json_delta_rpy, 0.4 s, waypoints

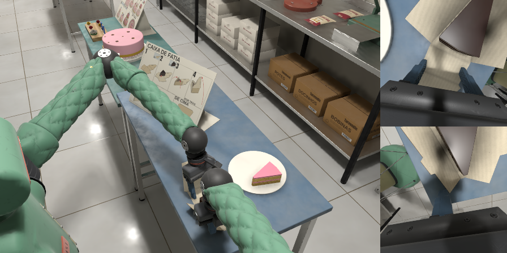R 559 -141 56, -3 0 -100, 99 -15 -2, 0. L 633 32 15, 3 -25 -97, -99 -12 0, 76. Camera 218 -611 960, 37 66 -65, 87 -49 0

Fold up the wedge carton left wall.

{"right": {"position": {"x": 28.0, "y": 4.8, "z": 12.0}, "rotation": {"roll": 0.1, "pitch": -0.1, "yaw": 0.0}}, "left": {"position": {"x": 0.0, "y": 0.8, "z": -3.9}, "rotation": {"roll": 0.0, "pitch": -0.1, "yaw": -0.2}}}
